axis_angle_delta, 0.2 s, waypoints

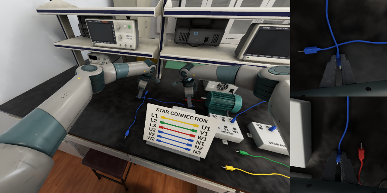R 713 -235 15, -4 -28 -96, 99 -14 0, 12. L 764 127 15, 4 26 -97, -99 15 0, 12. Base. Camera 140 10 547, 76 9 -65, 12 -99 0

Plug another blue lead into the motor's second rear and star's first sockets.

right position: -0.1 0.1 1.3; rotation: 0.84 -0.01 -0.55 3.7; gripper: 0.0
left position: -0.1 -0.1 1.6; rotation: -0.35 0.09 0.93 4.3; gripper: 0.0
base: 0.0 0.0 0.0
